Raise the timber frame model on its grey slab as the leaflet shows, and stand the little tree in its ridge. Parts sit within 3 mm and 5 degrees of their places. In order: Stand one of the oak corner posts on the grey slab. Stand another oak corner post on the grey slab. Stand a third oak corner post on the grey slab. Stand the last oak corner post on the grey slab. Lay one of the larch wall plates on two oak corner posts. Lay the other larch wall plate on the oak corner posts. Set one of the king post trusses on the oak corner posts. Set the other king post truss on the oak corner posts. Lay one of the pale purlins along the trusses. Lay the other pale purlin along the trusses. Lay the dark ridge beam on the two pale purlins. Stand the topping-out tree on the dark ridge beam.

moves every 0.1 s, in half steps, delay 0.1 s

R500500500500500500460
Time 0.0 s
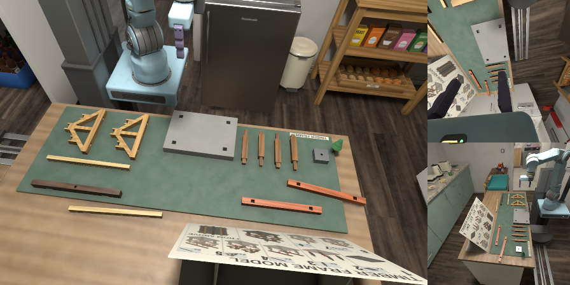C553 R488596404500600500509500600072e448549475

R508506496500498500460
R521518494500494500460
R538532488503486499466
R554544484504476499500
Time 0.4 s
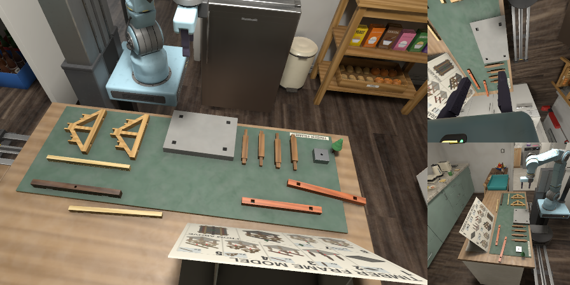C553 R491598403500600501506499600045e449549473

R564552479506468500500
R566554480505464497500
R564556479505462497500
R566556480505462497500
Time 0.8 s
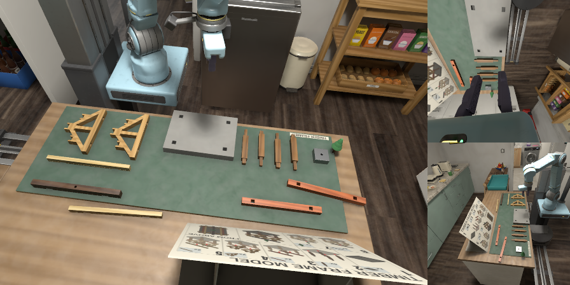C553 R506611399500600506477495597030e459553461

R566556478506464496500
R564556479506464496500
R564556479506464496500
R566556480506464496500
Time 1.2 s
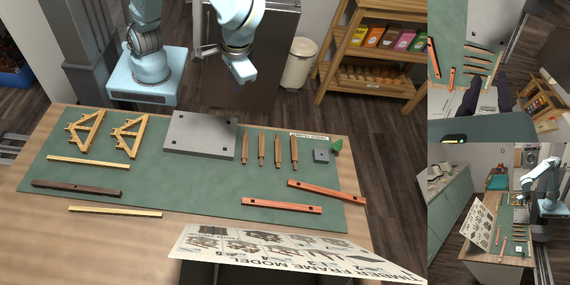C553 R518622395500600510454491589030e466557452

R565556482504464493500
R565556482504462493500
R564556479504464493500
R564556479506464494500
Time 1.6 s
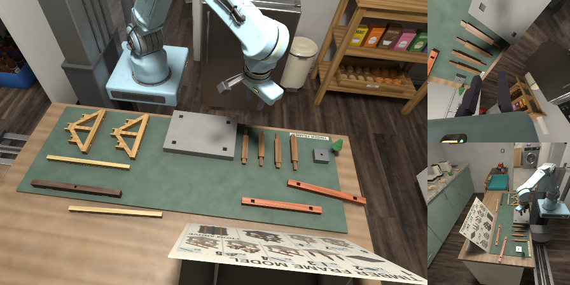C553 R535636390501599515428490569030e478568438

R561556481506464494500
R561558481504464493500
R561558481505464491500
R563560481505464491500
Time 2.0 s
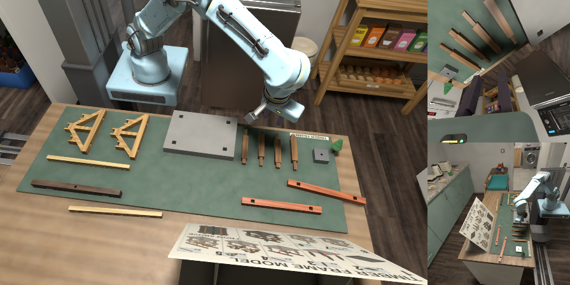C553 R547647386501598519413491549030e486578430

R563560481505464491500
R561560483503464491500
R559562482503466491500
R554562483505470491500
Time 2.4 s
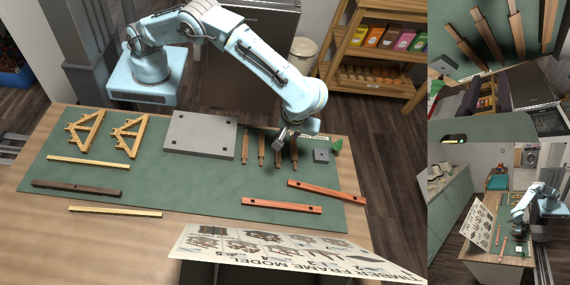C553 R562661382502597524402497520030e499599420

R542554487504478493500
R526542492501488496500
R509524497
R503510499
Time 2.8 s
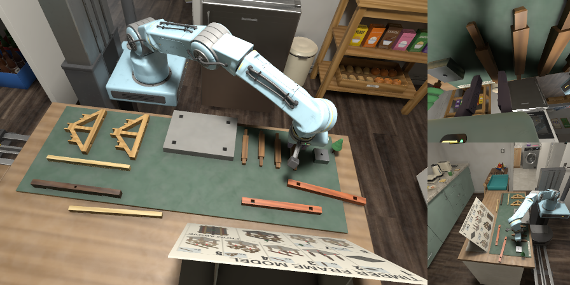C553 R568670380502597526400500510030e504611417

hold
hold
hold
R501510496500498500500
R500520494501498498500
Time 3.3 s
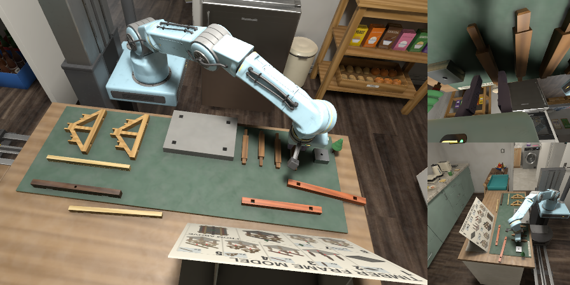C553 R568671380502597526400500510030e504611417

R501526496
R503524499500500500470
R504516499
R504506499
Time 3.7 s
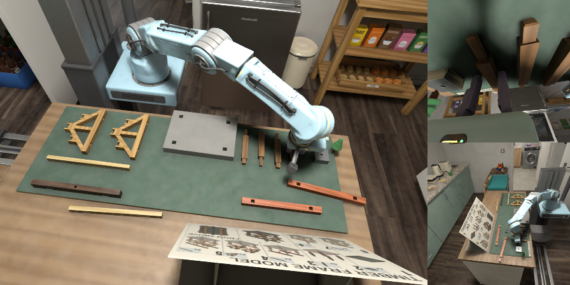C553 R569676379503597526400500509028e505614416

hold
hold
hold
hold
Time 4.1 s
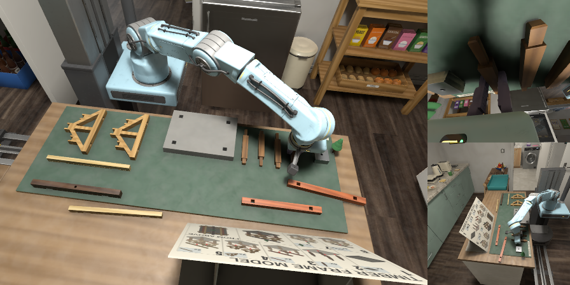C553 R569676379502597526400500509017e506615416

R500484500
R500470500
R496458499491500501500
R491458497482500502500
R482458496473502504500
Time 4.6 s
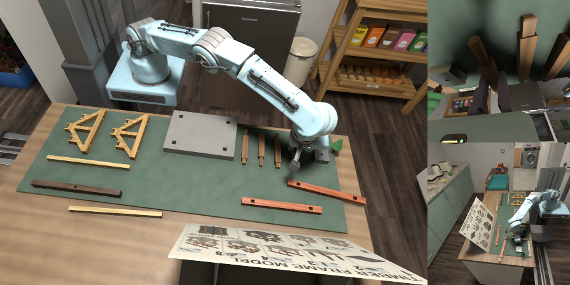C553 R569670379502598522400500509017e504608419

R473460493467502504500
R464464494465500505500
R460468495463500504500
R459474497463500504500
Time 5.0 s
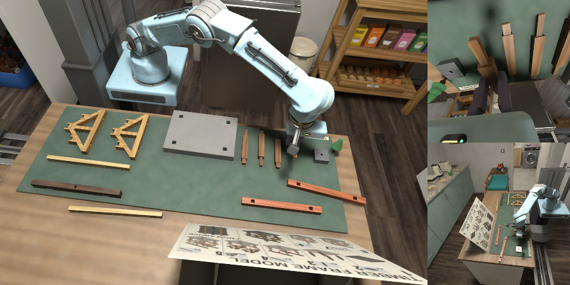C553 R562662378499600497400499510017e498590427

R457476496465500505500
R457478496465500505500
R456480493465502505500
R455480495463500504500
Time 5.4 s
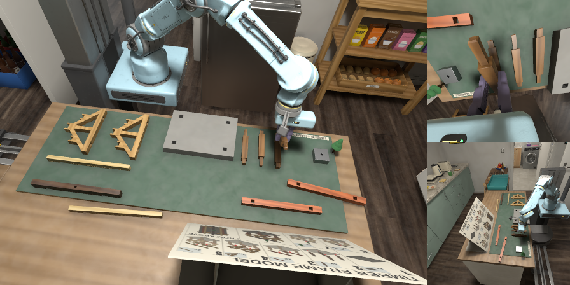C553 R553657377496595470401499510017e494577438

R454482497463500504500
R453484497465500505500
R453484497465500505500
R453484497463502504500
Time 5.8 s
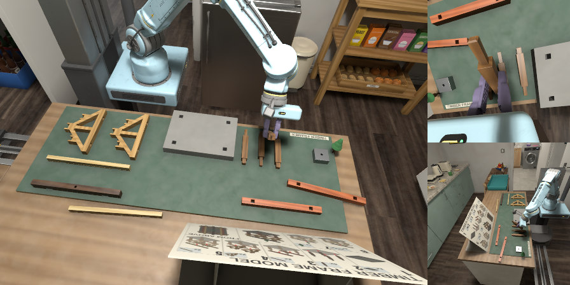C553 R542653376494584445401499510017e491569450

R454486499463502504500
R454488499465500505500e508488545
R452488499463500504500e509492543
R452488499463500504500
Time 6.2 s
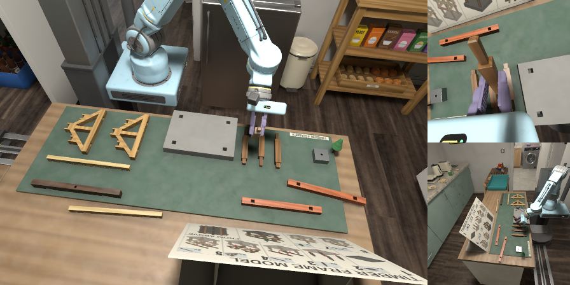C553 R532651375492566425401500511017e493566460

R454490499463502504500
R454492499463502504500
R454496499463500504500
R456502500467500504500
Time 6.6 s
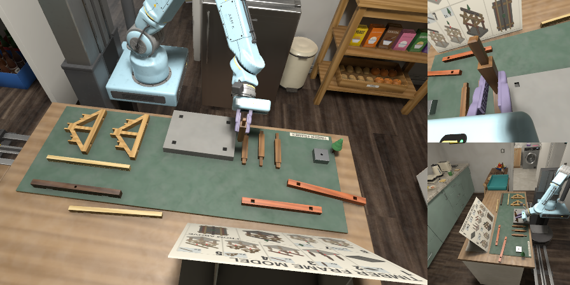C553 R521649375489543410401500512017e497567467

R460510501473500504500
R474518502482500502500
R489520501
R496514499
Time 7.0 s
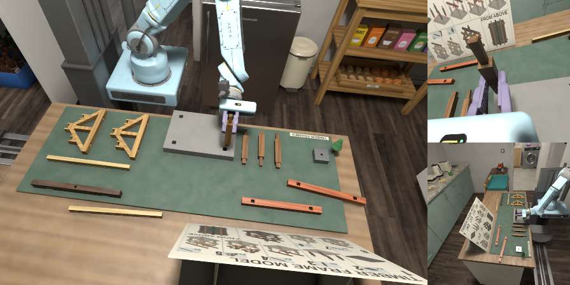C553 R514652375489527404401500511017e502571466

R498506499
hold
hold
hold
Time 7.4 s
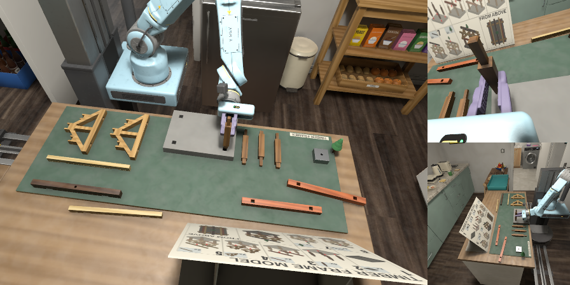C553 R514653375489527404401500512017e503572466

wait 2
R500502500
R499504502501500503500
R499508502
R499510502
R500512500
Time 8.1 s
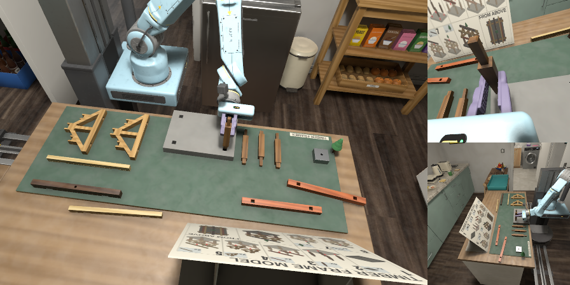C553 R514654375488527404401499512017e504572466

R500510500
R500508500
R500508500
R500510500
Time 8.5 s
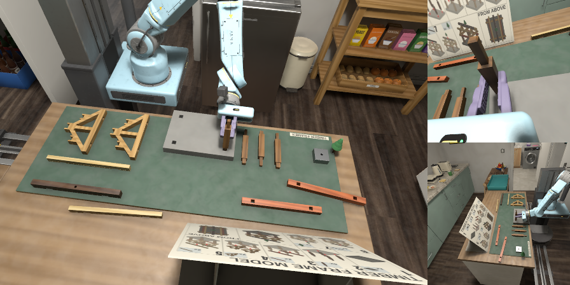C553 R514656375488527404401499512017e505574465

R500514500
R500512500
R500512500
R500512500
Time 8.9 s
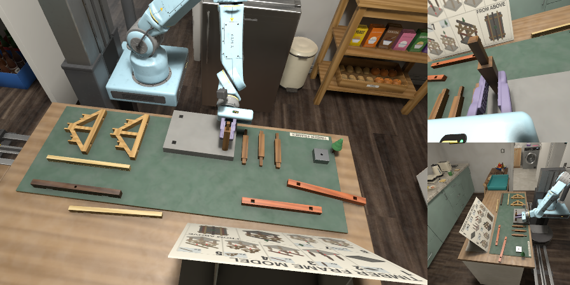C553 R514658375488527404401499512017e506575464

R500510500
hold
hold
R500502500500500500513
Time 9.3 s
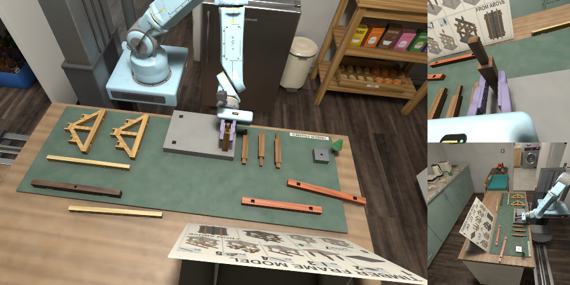C553 R513660375488527404401499512017e507576464

hold
R497500501
R495498503
R496496511
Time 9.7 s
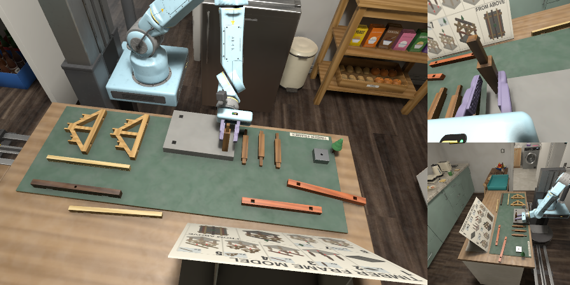C553 R513660376488527404401499512030e507576464

R502494520502500501500
R503494528504500499500
R505496529509500499500
R513500525520500498500
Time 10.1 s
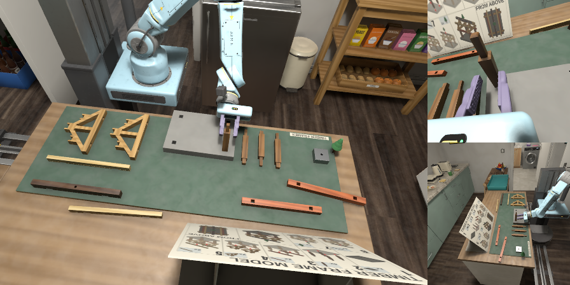C553 R513659381489530405401499512030e505573467

R521504518528500497500
R528510511533500496500
R531512508535498495500
R531514508537498496500
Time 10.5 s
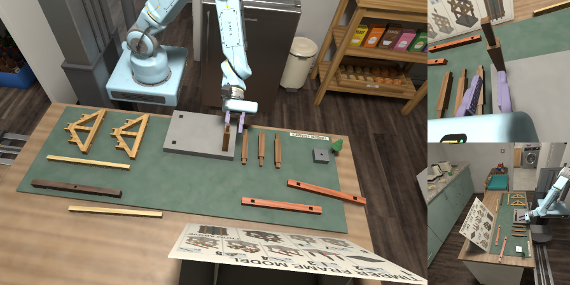C553 R519661384490552415401499511030e498568467

R530516506535498495500
R530518504535498495500
R528518503535500495500
R527522503534500494500
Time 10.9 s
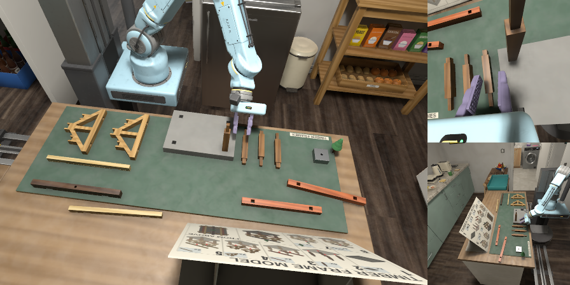C553 R526664385493572431400499509030e494567461

R525524502529498495500
R515524501518498498500
R506522502509500499500
R504514501
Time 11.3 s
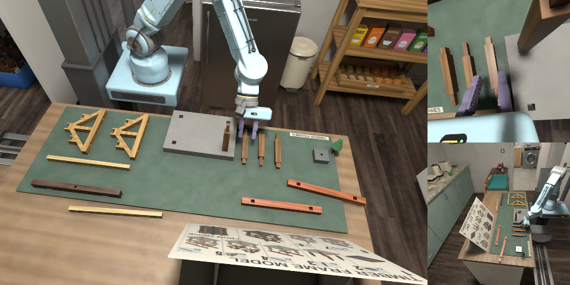C553 R530669386495582443400500508030e493568454

R500506500
hold
hold
hold
R500512500502500501500
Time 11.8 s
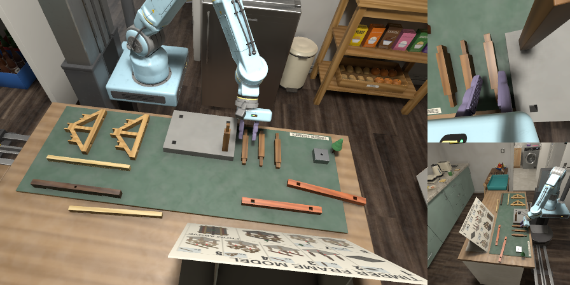C553 R530670386495582443400500509030e493569454

R499524502504502501500
R502530501
R504528499500500500470
R504518499
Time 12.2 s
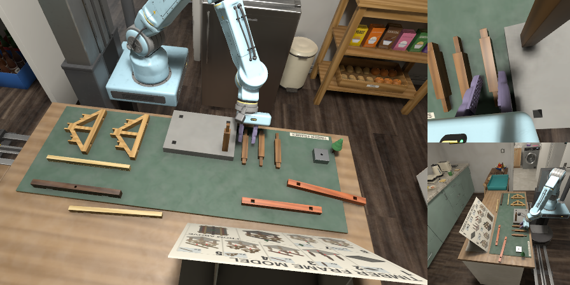C553 R530676386494583444400499509029e496572452

hold
R502500501
R502500501
hold
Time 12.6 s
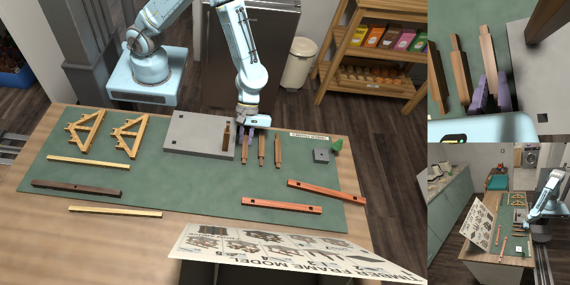C553 R531676386494583444400499509017e497572452

hold
R500484500
R500466500501502498500
R498454499501504490500
R499450497503508484500
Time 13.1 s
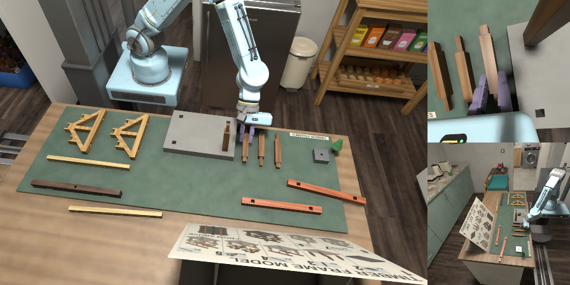C553 R531672386495583444401501510017e493569453

R499444496504514476500
R498444493506516470500
R494446492507516467500
R493448489507518467500
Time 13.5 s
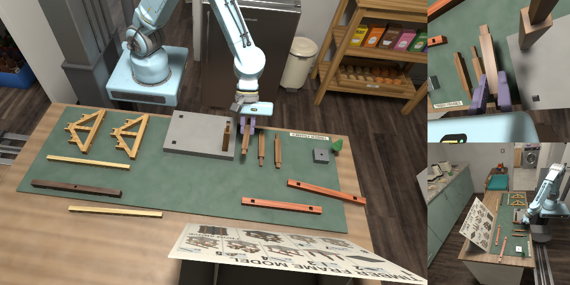C553 R530660385506585447404519520017e481562454

R491450489508518469500
R490450486508518469500
R484452484511518468500
R480452483513518468500
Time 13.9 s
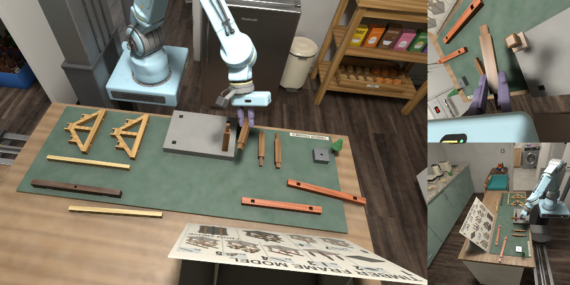C553 R528649382519585451415539535017e470558454

R477454480513516468500
R477458482515516469500
R471462480515518469500
R467464480516518472500
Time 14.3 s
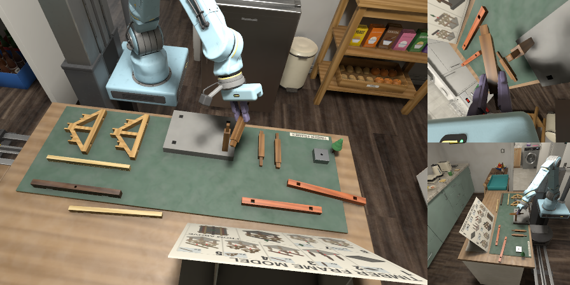C553 R523639378533584456432553550017e458555452

R462468481518516470500
R460472480518516470500
R457478483518516472500
R454484487520516473500
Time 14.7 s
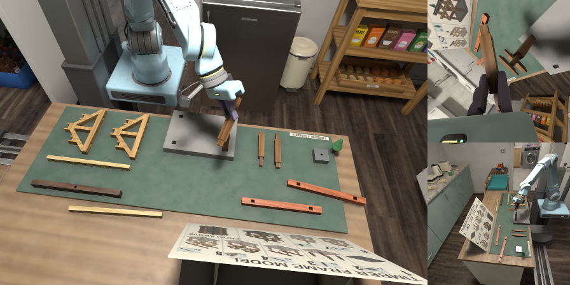C553 R515632374545581462451558565017e446555451

R449490489522516472500
R448496493522516472500
R448504499524514474500
R451508502523514476500
